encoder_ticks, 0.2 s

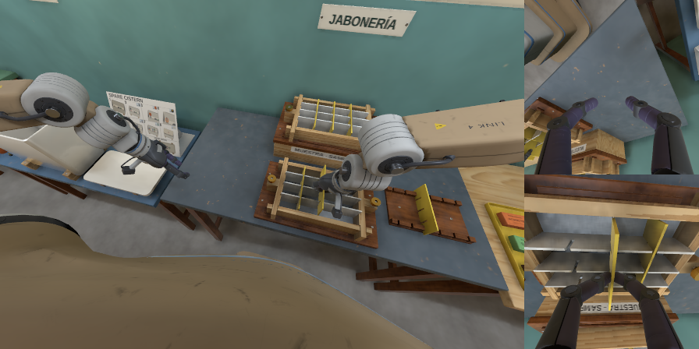R joints 97 10 -115 111 -65 -22 98, 387 -104 108, 33 7 -94, -3 100 6, 0, tips 0 -7 145, 0 7 146. L joints 95 78 -108 127 -59 -11 10, 333 361 131, 28 -20 -94, 58 81 0, 40, tips 0 29 146, 0 -28 147. Torso joints 588. Base. Head 15 57. Camera 84 20 604, 52 14 -84, 26 -97 0
3151,2158,743,3307,1310,1798,3162,0,0,-7,145,0,7,146,3132,2939,822,3499,1377,1921,2159,40,0,29,146,0,-28,147,588,0,0,2048,2218,2697

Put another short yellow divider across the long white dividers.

3138,2156,734,3317,1314,1763,3172,0,0,19,130,0,-31,118,3132,2938,822,3498,1377,1921,2159,40,0,29,146,0,-28,147,588,0,0,2048,2218,2697
